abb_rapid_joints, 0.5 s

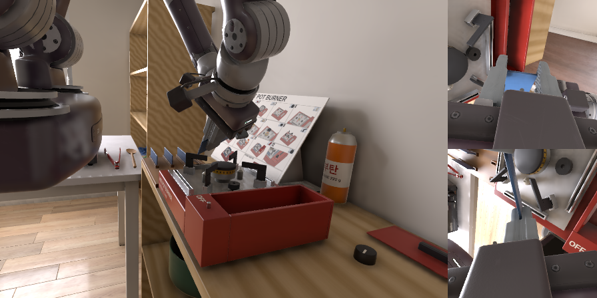R joints 2 1 47 113 73 45 -92, 340 -48 170, 6 67 -74, 43 -68 -59, 2. L joints -7 5 53 91 80 49 -59, 423 -19 195, 13 -76 -64, -6 -65 76, 39. Torso joints 717. Base. Camera 158 -492 262, 41 88 -22, 91 -41 7
T_ROB_R: MoveAbsJ [2.0,1.4,46.6,113.1,73.0,44.8,-91.8], vmax, fine, tool0;
T_ROB_R: g_MoveTo 1.8;
T_ROB_L: MoveAbsJ [-6.5,5.3,52.7,91.4,79.5,48.7,-59.4], vmax, fine, tool0;
T_ROB_L: g_MoveTo 39.3;
Set_torso [717.3];
Set_base [0.0,0.0,0.0];

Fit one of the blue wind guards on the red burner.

T_ROB_R: MoveAbsJ [1.9,1.3,46.6,113.2,73.1,44.4,-91.8], vmax, fine, tool0;
T_ROB_R: g_MoveTo 0.3;
T_ROB_L: MoveAbsJ [-6.7,5.2,52.6,91.6,79.2,48.3,-59.0], vmax, fine, tool0;
T_ROB_L: g_MoveTo 55.2;
Set_base [0.1,0.0,0.0];
